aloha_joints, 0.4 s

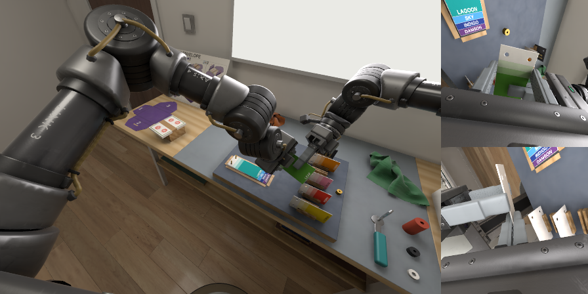R joints 105 31 -111 83 -69 60 -77, 494 -171 959, -51 51 -69, 49 -49 -72, 1. L joints 112 -2 -109 108 -46 -25 64, 513 -134 960, 49 -49 -72, 51 -51 70, 58. Torso joints 651. Base. Camera 132 12 1351, 71 11 -69, 15 -99 0
[1.961, -0.043, -1.901, 1.892, -0.795, -0.437, 1.112, 0.52, 1.837, 0.533, -1.936, 1.449, -1.203, 1.047, -1.349, 0.01, 0.651, 0.000, 0.000, 0.000]

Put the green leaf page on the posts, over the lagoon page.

[1.960, -0.044, -1.901, 1.891, -0.795, -0.437, 1.111, 0.48, 1.837, 0.533, -1.937, 1.448, -1.203, 1.047, -1.350, 0.16, 0.651, 0.000, 0.000, 0.000]
